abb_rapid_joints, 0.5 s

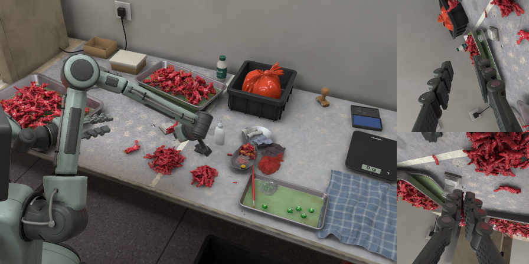R joints 136 -4 118 111 -89 -83 -136, 535 -409 126, 63 36 -69, -58 80 -11, 5. L joints 139 5 -110 130 -145 60 -154, 447 -193 209, 75 -60 -28, -13 29 -95, 32. Torso joints 217. Camera -468 -597 979, 76 10 -64, 14 -99 1
T_ROB_R: MoveAbsJ [135.8,-4.5,118.2,111.3,-89.2,-83.2,-136.1], vmax, fine, tool0;
T_ROB_R: g_MoveTo 5.0;
T_ROB_L: MoveAbsJ [139.1,5.0,-109.8,130.2,-145.2,60.1,-154.1], vmax, fine, tool0;
T_ROB_L: g_MoveTo 32.0;
Set_torso [216.9];

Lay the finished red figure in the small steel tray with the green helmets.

T_ROB_R: MoveAbsJ [130.8,-1.8,106.9,104.8,-96.6,-75.8,-137.1], vmax, fine, tool0;
T_ROB_R: g_MoveTo 0.0;
T_ROB_L: MoveAbsJ [139.2,5.0,-109.8,130.2,-145.1,60.1,-154.1], vmax, fine, tool0;
